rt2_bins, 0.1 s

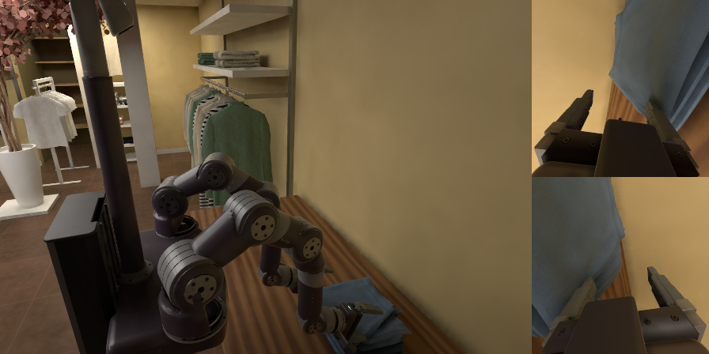R 571 -132 114, 92 -3 -40, 40 -2 92, 94. L 532 84 115, 91 -3 -40, -40 0 -91, 94. Base. Camera 30 -707 877, 32 88 -36, 94 -34 -1

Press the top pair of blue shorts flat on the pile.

0 128 128 128 128 128 128 0 128 128 128 128 128 128 0 128 128 128
